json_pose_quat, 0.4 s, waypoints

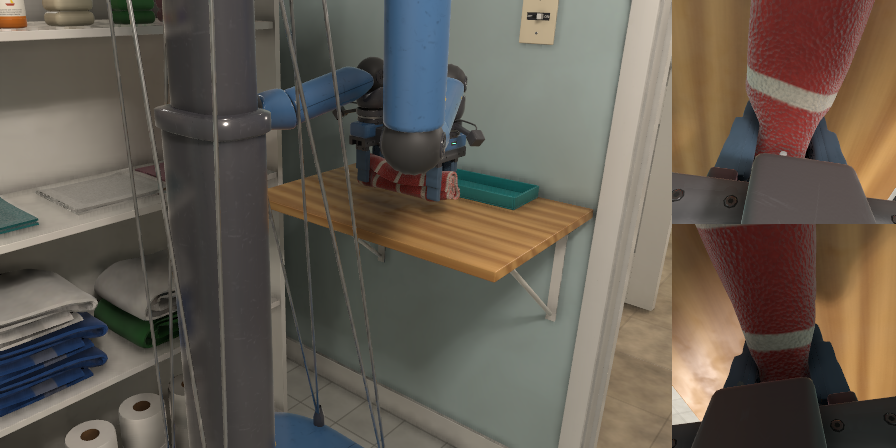R 392 -80 57, 2 0 -100, 100 -6 2, 37. L 403 116 55, 1 0 -100, -100 6 -1, 39. Base. Camera -678 -745 447, 70 62 -35, 67 -74 1
{"right": {"position": [0.392, -0.080, 0.057], "rotation": [0.005, 0.726, 0.687, 0.006], "gripper": 0.037}, "left": {"position": [0.403, 0.116, 0.055], "rotation": [0.004, -0.686, 0.728, -0.004], "gripper": 0.039}, "base": [0.000, 0.000, 0.000]}

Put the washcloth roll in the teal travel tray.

{"right": {"position": [0.476, -0.086, 0.080], "rotation": [0.028, 0.718, 0.695, 0.023], "gripper": 0.033}, "left": {"position": [0.483, 0.109, 0.079], "rotation": [0.025, -0.695, 0.718, -0.026], "gripper": 0.035}}
